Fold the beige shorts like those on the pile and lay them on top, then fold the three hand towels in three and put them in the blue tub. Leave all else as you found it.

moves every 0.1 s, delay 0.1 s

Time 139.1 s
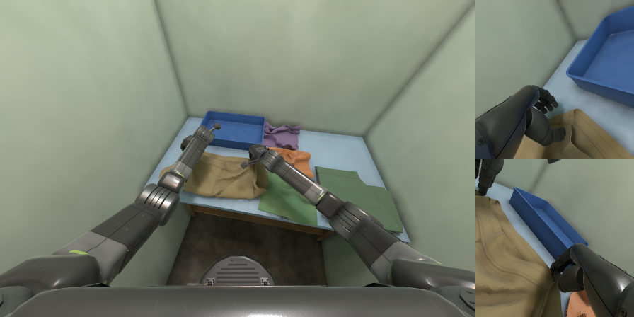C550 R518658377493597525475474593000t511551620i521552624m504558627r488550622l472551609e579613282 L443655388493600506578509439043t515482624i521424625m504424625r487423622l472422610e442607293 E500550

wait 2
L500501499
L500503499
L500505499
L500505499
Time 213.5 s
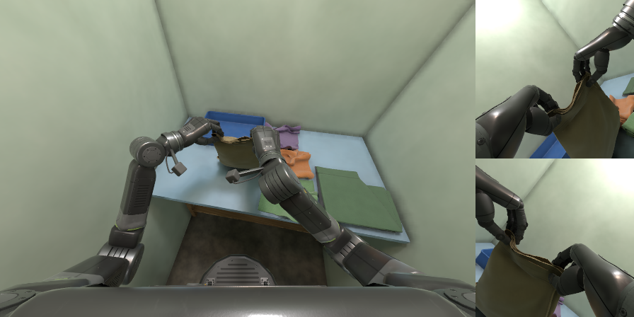C550 R513593345494574567493432573002t517543622i522559625m504560625r487554622l472556609e574623269 L481593350549573547447568450001t517456622i522440626m504441625r488447621l473445609e420625264 E500550

R505465519506501501500 L504465519504501496500
R504466518506500501500 L503466519504501496500
R504466518506500500500 L503466518504501496500
R504465518506501500500i498482493 L503465518504501496500e509485526
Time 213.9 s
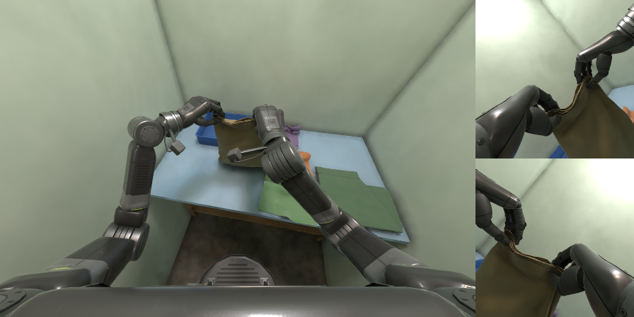C550 R515580352494569572495427569002t517543622i522559625m504560625r487554622l472556609e573618279 L483580358554569549450573453001t517456622i522439626m504441625r488447621l473445609e422619275 E500550

R504464517506501501500 L504465517504500496500
R504464516506501501500 L504465516504500496500
R504464515506501500500m500489496e497480521 L503464516504501497500
R503464515505501500500l501499500e498479521 L503463515504501496500e499477523
